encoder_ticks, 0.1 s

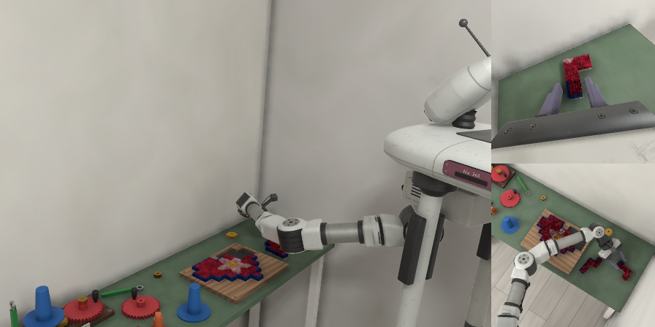R joints -52 75 87 64 56 70 78, 870 44 34, 14 -75 -64, -98 -18 0, 43. Torso joints 621. Base. Camera -539 1036 814, 83 -48 -29, -49 -87 6
1453,2906,3043,2779,2680,2846,2935,43,621,0,0,2048

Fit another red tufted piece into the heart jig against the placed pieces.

1456,2896,3047,2771,2685,2842,2945,43,621,0,0,2048
